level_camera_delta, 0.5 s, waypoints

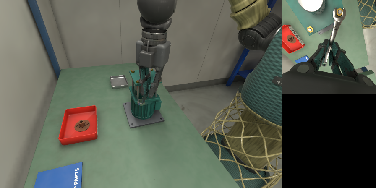R 39 252 356, 1 100 -3, 89 -2 -45, 13. Camera 1234, 3 61 79, 100 -5 0

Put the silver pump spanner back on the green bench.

R499496481502497501487
